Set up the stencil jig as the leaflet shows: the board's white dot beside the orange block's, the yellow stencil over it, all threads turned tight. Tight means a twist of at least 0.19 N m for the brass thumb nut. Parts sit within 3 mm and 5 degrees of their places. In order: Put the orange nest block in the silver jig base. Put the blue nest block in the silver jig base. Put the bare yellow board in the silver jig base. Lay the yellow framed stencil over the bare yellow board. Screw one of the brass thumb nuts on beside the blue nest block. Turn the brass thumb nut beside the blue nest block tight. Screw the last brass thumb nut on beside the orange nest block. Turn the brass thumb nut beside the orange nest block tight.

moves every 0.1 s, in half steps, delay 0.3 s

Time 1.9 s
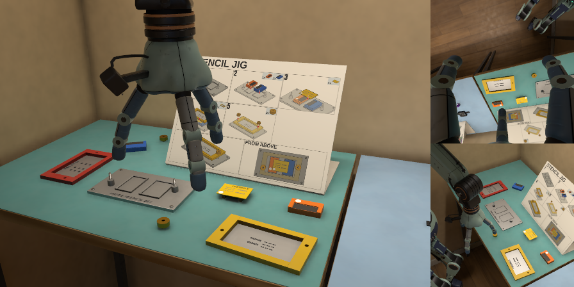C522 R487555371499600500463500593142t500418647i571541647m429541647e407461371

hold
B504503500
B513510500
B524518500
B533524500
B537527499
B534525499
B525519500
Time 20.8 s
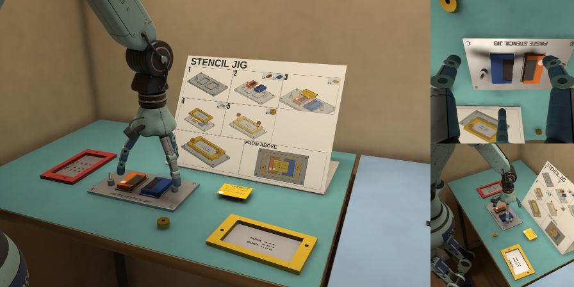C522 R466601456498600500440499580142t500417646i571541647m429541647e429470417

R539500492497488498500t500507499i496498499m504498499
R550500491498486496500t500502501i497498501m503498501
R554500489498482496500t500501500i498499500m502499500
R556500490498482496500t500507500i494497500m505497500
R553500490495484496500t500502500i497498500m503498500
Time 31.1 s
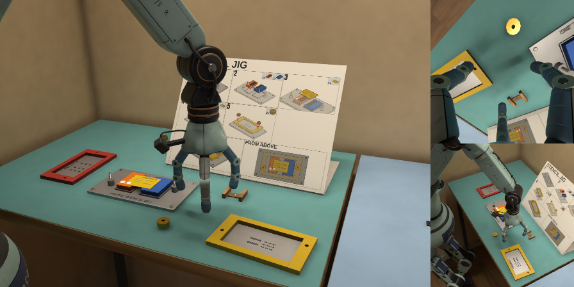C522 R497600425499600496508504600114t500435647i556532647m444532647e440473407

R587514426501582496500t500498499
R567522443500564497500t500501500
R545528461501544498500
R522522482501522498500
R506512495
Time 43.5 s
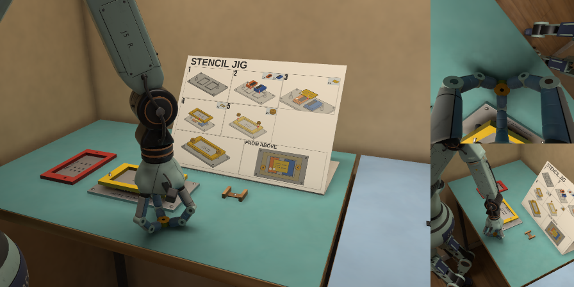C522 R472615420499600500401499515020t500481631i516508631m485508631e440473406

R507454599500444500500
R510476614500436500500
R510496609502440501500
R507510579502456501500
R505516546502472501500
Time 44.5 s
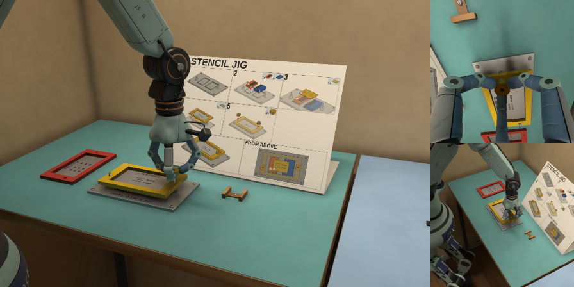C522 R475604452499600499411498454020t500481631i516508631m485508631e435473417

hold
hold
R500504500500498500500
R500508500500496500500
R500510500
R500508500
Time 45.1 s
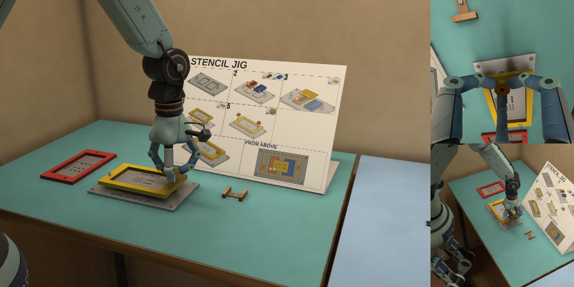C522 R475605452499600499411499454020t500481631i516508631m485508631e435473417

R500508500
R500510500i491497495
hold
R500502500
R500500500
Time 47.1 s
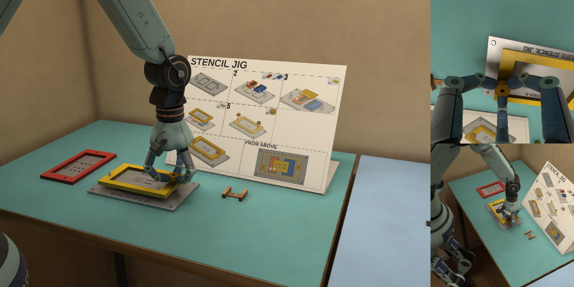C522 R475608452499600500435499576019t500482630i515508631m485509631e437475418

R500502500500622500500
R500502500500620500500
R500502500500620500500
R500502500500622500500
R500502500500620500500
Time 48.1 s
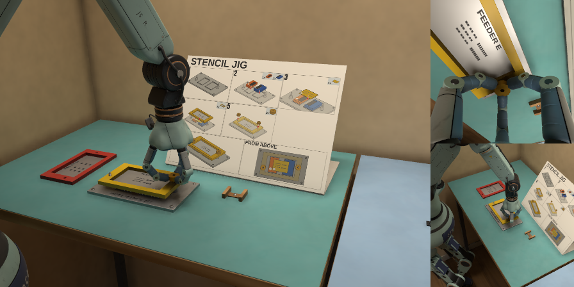C522 R475608452500600499600500504019t500482631i515508631m485509631e436475419

R501502498500620500500
R498502499500620500500
R498502499500620500500
R500502500500620500500t500505498i489497495m509495495
R500502500500620500500t500502499i496499498m503498498
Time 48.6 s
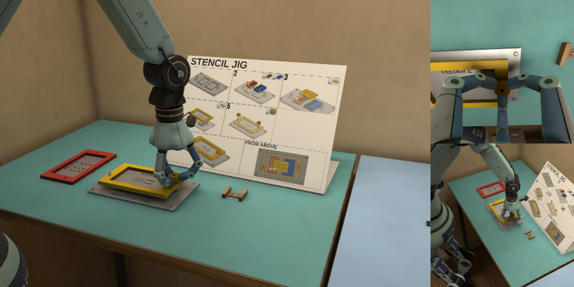C522 R475608452499600499547500412019t500482631i515508631m485509631e436475418

R498502499500604500500t500499500i501500500m499500500
R498498499500520500500t500497500i502501500m498501500
R500494500500432500500t500497500i502502500m498501500
R500496500500388500500
R500498500500380500500
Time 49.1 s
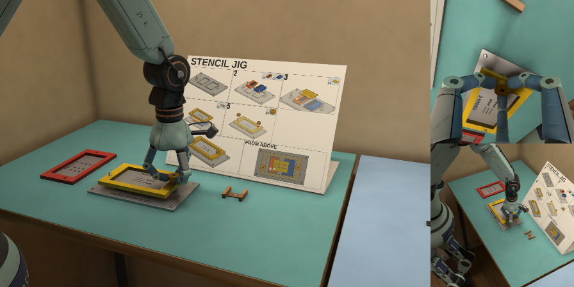C522 R475608452499600500457499410023t500480631i517508631m483509631e436474418

R501500498500378500500
R500500500500378500500
R500500500500378500500i501501500m499501500
R500500500500380500500t500499501i502501501m498501501
R500500500500380500500
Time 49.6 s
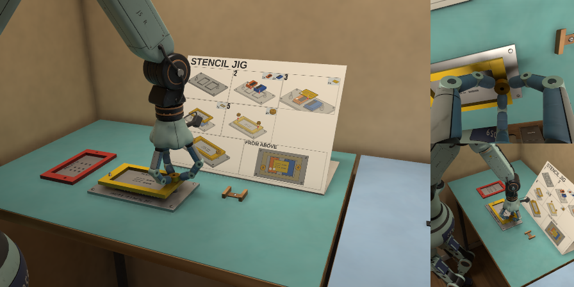C522 R475607452499600499550500414026t500478631i518510631m482510631e436474418

R500500500500380500500t500499501
R500500500500378500500t500499501
R500500500500380500500
R500500500500382500500i500501500m499501500
R500500500500380500500
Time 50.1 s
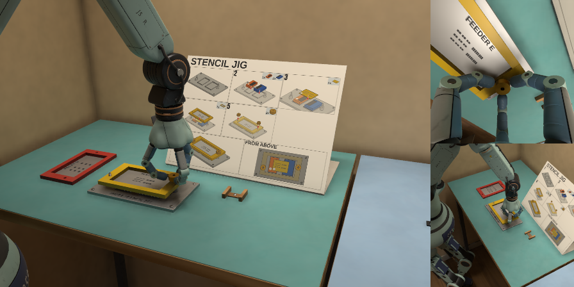C522 R475607452499600499598501520030t500477632i520511632m481511632e436474418

R500500500500380500500
R500500500500380500500
R500500500500378500500
R500500500500380500500
R500500500498380499500
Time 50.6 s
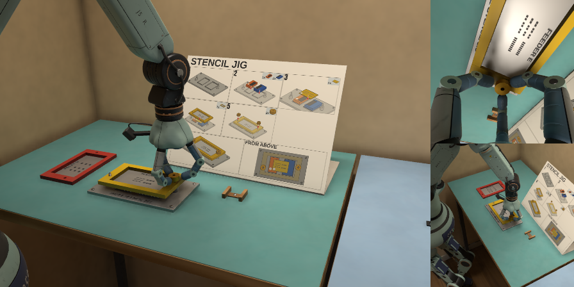C522 R475607452499600500536500593031t500477632i520512632m480512632e436474418

R500500500498380499500
R500500500500378500500
R500500500500382500500
R500500500500380500500
R500500500500380500500t500505500i496497500m504497500
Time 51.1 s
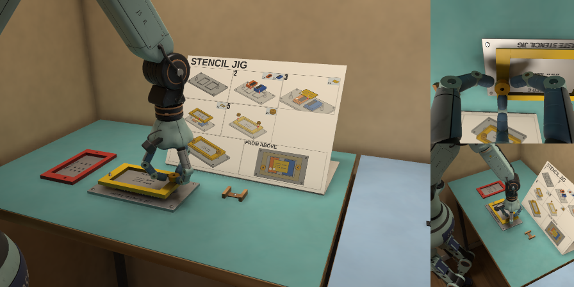C522 R475607452499600499424500565031t500477632i520512632m480512632e436474418

R500500500500378500500
R500500500500388500500t500505500
R500500500500430500500t500501500i496498500m504498500
R500500500500476500500t500499500i496498500m500501500
Rt500501499i498499499m503499499
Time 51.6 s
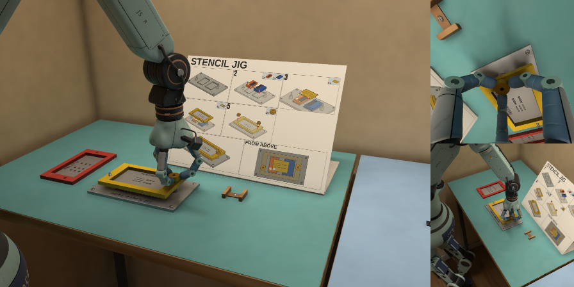C522 R475607452499600499404499470023t500480633i517510632m483510632e436474418

Rt500505496i494496495m508497495
R500502500500508500500t500508495i492495493m510495493
R500500500500550500500t500507496i492495494
R500500500500594500500t500506497m509496495
R500500500500616500500i491495495m509495495
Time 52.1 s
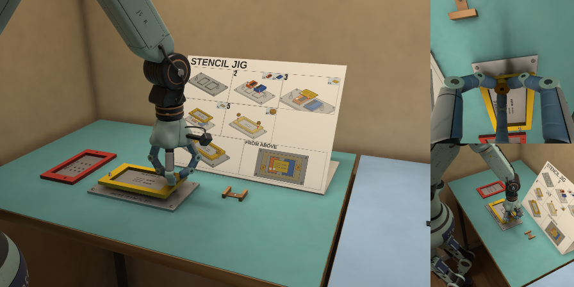C522 R475607452499600499412499452021t500481632i515509632m484509632e436474418

R500498500500618500500t500507496i490494493m510494493
R500500500500620500500t500508495i488494492m511493492
R500500500500622500500m512493492
R500500500500620500500i488493492
R500500500500620500500
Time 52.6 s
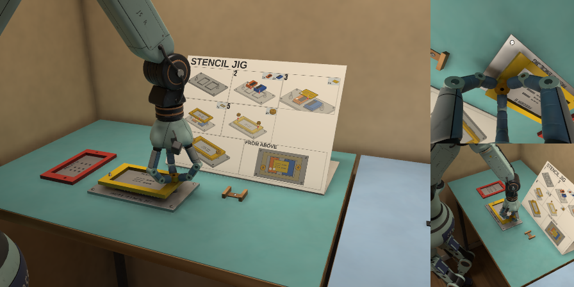C522 R475607452499600500408499540020t500482632i515508632m484509632e436474418

R501500498500620500500
R501500498500618500500
R500500500500620500500
R500500500500620500500
R498500499500620500500
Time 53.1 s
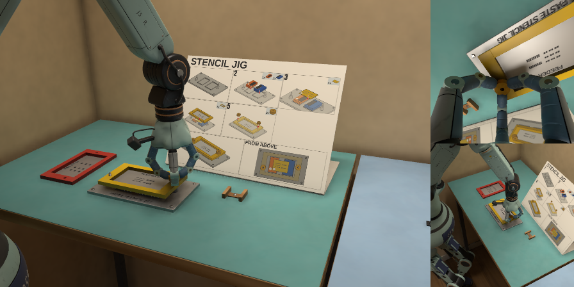C522 R475607452500600500497500600020t500482632i515508632m484509632e436474418

R498500499500622500500
R501500498502622501500
R500500500502620501500
R500500500500620500500
R500500500500618500500
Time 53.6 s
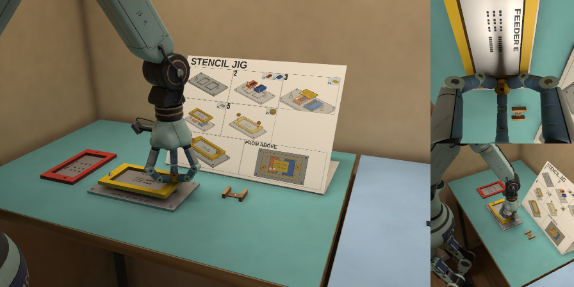C522 R475607452500600499589501546020t500482632i515508632m484509632e436474418

R500500500500620500500
R500500500500622500500
R500500500500618500500
R500500500500620500500
R500500500500620500500
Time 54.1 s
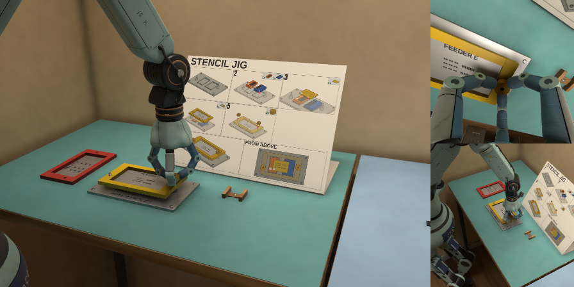C522 R475607452499600499573500432020t500482632i515508632m484509632e436474418

R500500500500620500500t500506497i490495494m509494494
R500500500500620500500t500502499i496498498m503498498
R500500500500604500500t500499500i501500500m499500500
R500500500500522500500t500497500i503502500m497502500
R500500500500432500500t500496500i503502500m497502500
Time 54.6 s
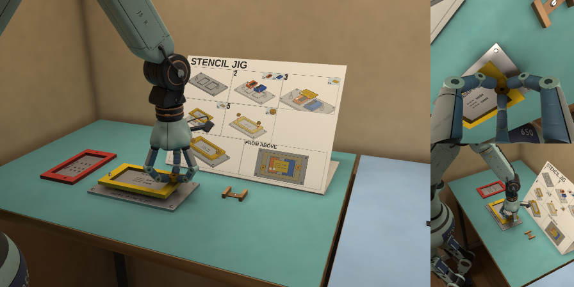C522 R475607452499600499482499402020t500481632i515508632m484509632e436474418

R500500500500388500500
R500500500500382500500t500499500i502501500
R500500500500380500500i501501500m499501500
R500500500500378500500i501501500
R500500500500380500500t500499500
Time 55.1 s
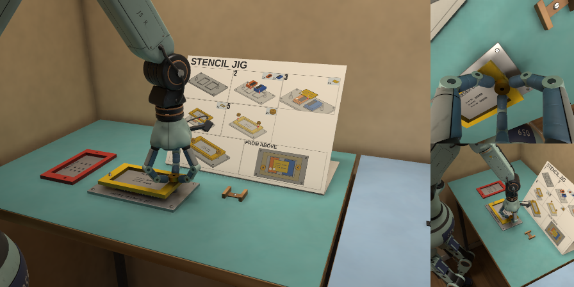C522 R475607452499600499508499400028t500477632i519510632m481511632e436474418

R500500500500380500500m499501501
R500500500500380500500
R500500500500380500500t500500501
R500500500500378500500
R500500500500378500500
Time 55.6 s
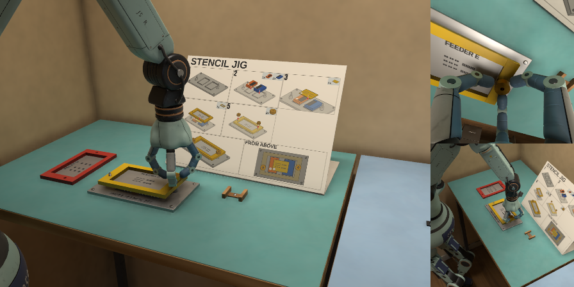C522 R475607452500600499593500464030t500476632i520511632m480512632e436474418

R500500500499378502500
R500500500499380502500
R500500500500380500500
R501500498500380500500
R500500500500380500500
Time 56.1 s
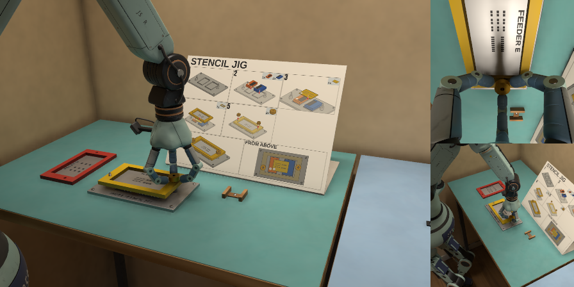C522 R475607452499600499573501568031t500477633i520511632m480512633e436474418

R500500500500378500500
R500500500500378500500
R500500500500380500500
R500500500500382500500
R500500500500380500500
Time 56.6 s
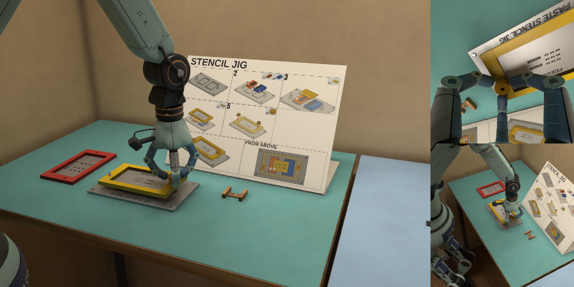C522 R475607452499600499470500595031t500477633i520511632m480512633e436474418

R500500500500378500500
R500500500500378500500t500505500i496498501m505497500
R500500500500380500500
R500500500500388500500t500505500i496498501
R500500500500430500500t500499500i495497500
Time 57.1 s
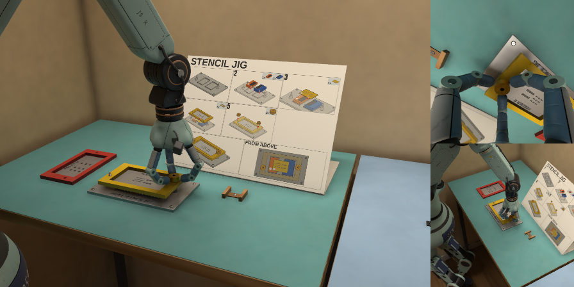C522 R475607452499600499400499504029t500478633i519511632m480511633e436474418

R498500499500474500500t500499499i499499499
Rt500503497i495497496m507497496
Rt500507496i491495493m511495493
R500500500500510500500t500507496
R500498500500550500500i491495494
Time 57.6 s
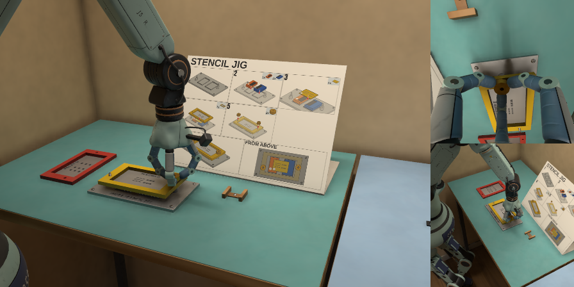C522 R475607452499600499413499451022t500480632i516509633m483509633e436474418

R501498498500594500500
R501498498500616500500t500506497i490495494m510495494
R501498498500622500500t500507496i489494493m511494493
R501498498500622500500t500508496i488494492m512493492
R501498498500620500500t500508495i487493491m513493491
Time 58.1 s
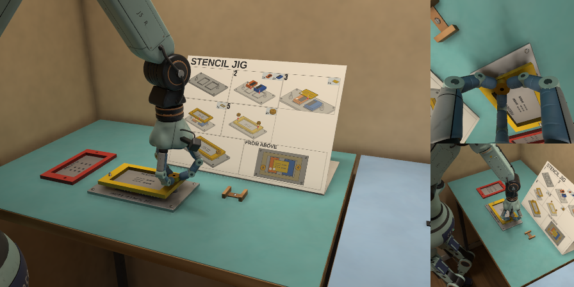C522 R475607452499600499400499495020t500481632i515508632m484508632e436474418

R500498500500620500500
R498498499500622500500
R500498497500620500500
R500498497500620500500
R498498499500618500500
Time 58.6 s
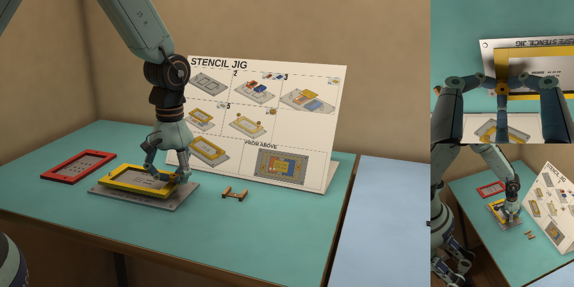C522 R475607452499600500463500593019t500482632i515508632m485508632e436474418

R498498499500622500500
R498498499500620500500
R498498499500622500500
R500498500500622500500
R500498500500620500500
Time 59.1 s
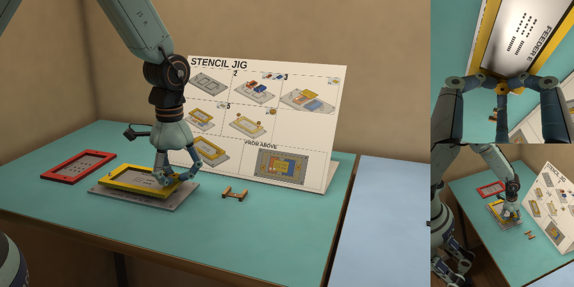C522 R475608452500600499559501581019t500482632i515508632m485508632e436474418

R500498500500620500500
R500498500500622500500
R500498500501620498500
R500498500501622498500
R500498500500622500500
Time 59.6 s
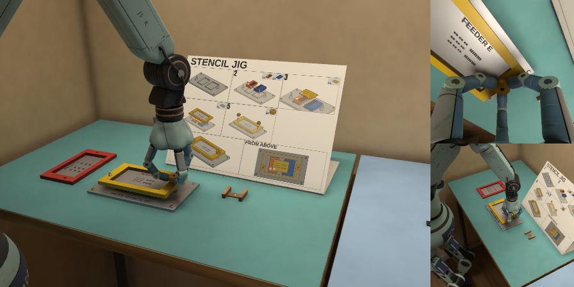C522 R475608452499600499598501482019t500482632i515508632m485508632e436475418

R500498500500620500500
R500498500500618500500
R500498500500618500500t500506497i490495494m509494494
R500498500500620500500t500502499i496498498m503498498
R500498500500606500500t500499500i501500500m499501500
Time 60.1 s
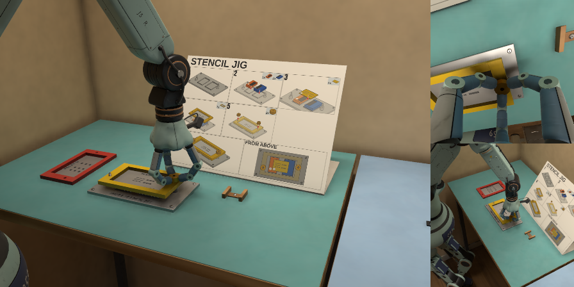C522 R475608452499600499526499403019t500482632i515508632m485508632e436475418

R500498500500522500500t500497500i503501500m498502500
R500498500500432500500t500496500i503502500m497502500
R500498500500388500500
R500500500500380500500
R500500500500380500500i501501500m499501500
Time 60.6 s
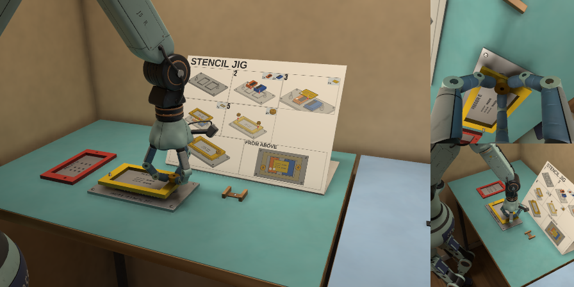C522 R475607452499600499465499406024t500479632i518509633m482510633e436474418

R500500500500378500500i501501500m499501500
R500500500500380500500i501501500
R500500500500382500500
R500500500500380500500
R501500498500378500500i500501500
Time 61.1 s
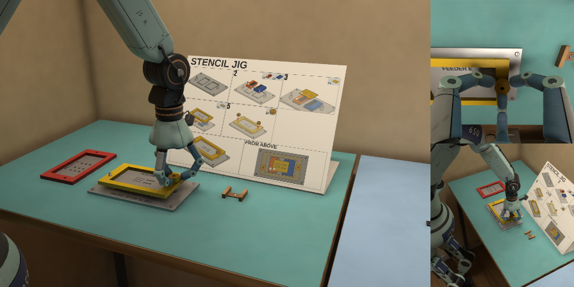C522 R475607452499600499569500428030t500477632i520511633m480511633e436474418

R501500498500380500500
R500500500500382500500
R500500500499378502500
R500500500499378502500
R500502500500378500500
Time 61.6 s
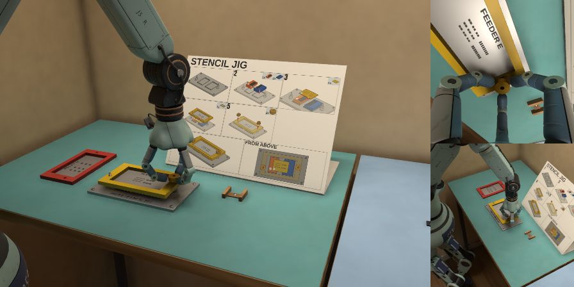C522 R475607452500600500596500529030t500477632i520512633m480511633e436474418

R500500500500380500500
R500500500500378500500
R500500500500382500500
R500500500500380500500
R500500500500380500500
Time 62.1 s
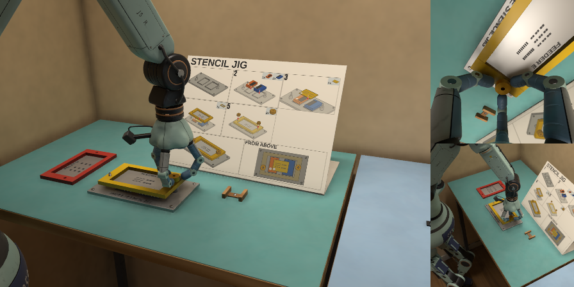C522 R475607452499600499514501599030t500477632i520512633m480511633e436474418

R500500500500380500500
R500500500500380500500
R500500500500380500500
R500500500500378500500t500505501i495497500m505497500
R500500500500380500500
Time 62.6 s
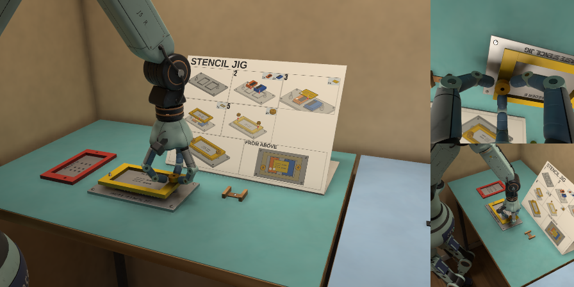C522 R475607452499600499417500556030t500477632i520512633m480511633e436474418

R500500500500390500500t500505500m505497500
R500500500500432500500t500499499i495497499m500500499
R498500499500474500500t500501498i497498498m504499497
Rt500505496i492495494m510496494
Rt500508496i491494493m512495493
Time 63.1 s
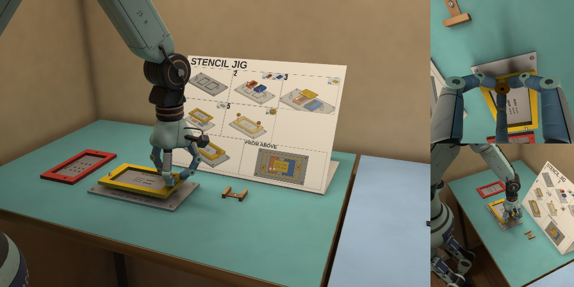C522 R475607452499600499410499456022t500481633i516510633m483508634e436474418

R500500500500510500500m511496494
R500498500500550500500t500506497
R500498500500594500500i491495494
R501498498501616498500t500507496i490495493m511495493
R501500498501622498500t500508495i488494492m512494492
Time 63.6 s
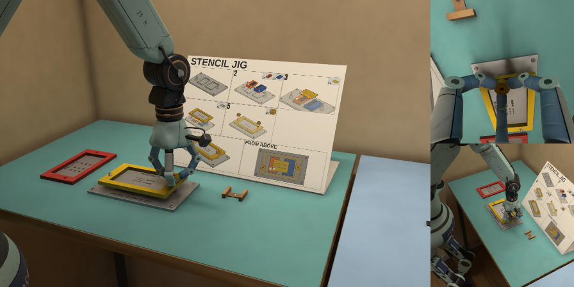C522 R475607452499600499409499458020t500481632i515508632m484508632e436474418

R501500498500620500500t500509495i487493491m513492491
R501498498499620502500
R500498500500622500500t500508495
R500500500500622500500
R498500499500620500500
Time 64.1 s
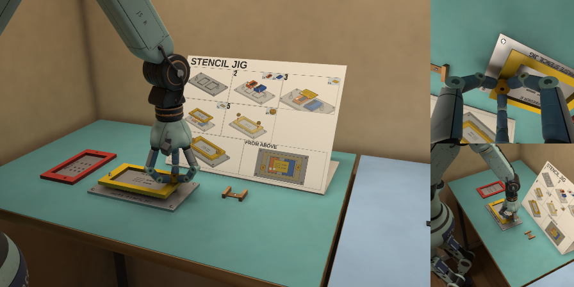C522 R475607452499600499419500559020t500482632i515508632m484509632e436474418

R500500497500620500500
R501500498500622500500
R500500500500622500500
R498500499500620500500
R498500499500620500500
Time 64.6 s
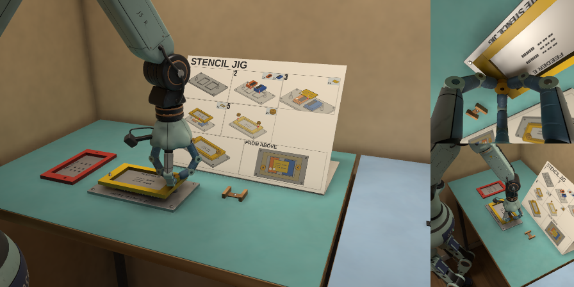C522 R475607452499600499519501598020t500482632i515508632m484509632e436474418

R500500500500620500500
R500500500500620500500
R500500500501620498500
R500500500501622498500
R498500499500622500500i486494490
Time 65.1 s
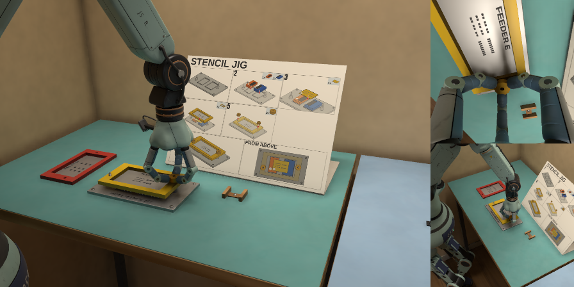C522 R475607452499600499596501527020t500482632i515508632m484509632e436475418

R500500500500620500500
R500500500500622500500
R500500500500622500500
R500500500500620500500
R500500500500620500500t500506496i489495493m510493493
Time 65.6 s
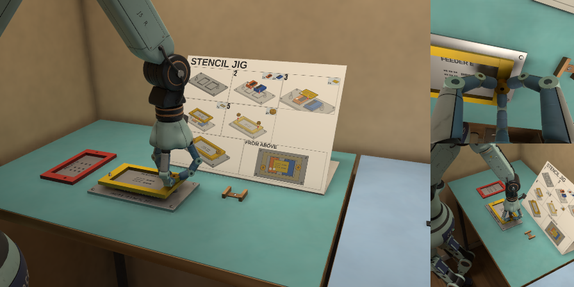C522 R475608452499600499565500424020t500482632i515508632m484508632e436474418

R500500500500620500500t500502499i496498498m504498498
R500500500500606500500t500499500i501500500m499501500
R500498500500522500500t500497500i503502500m497502500
R500498500500432500500t500496500i503502500m496502500
R500500500500388500500
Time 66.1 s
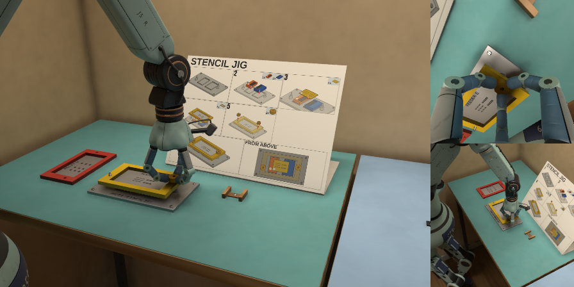C522 R475608452499600499462499407021t500481632i515508632m484508632e436475418

R500500500500380500500
R500500500500380500500i502501500m499501500
R500500500500380500500
R500500500500380500500
R500500500500380500500
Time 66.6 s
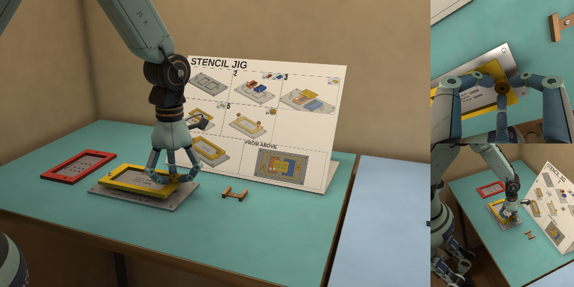C522 R475607452499600499531500405029t500477632i519510633m480511633e436474418

R500500500500380500500
R500500500500380500500
R500500500500380500500
R500500500500378500500
R500500500500380500500
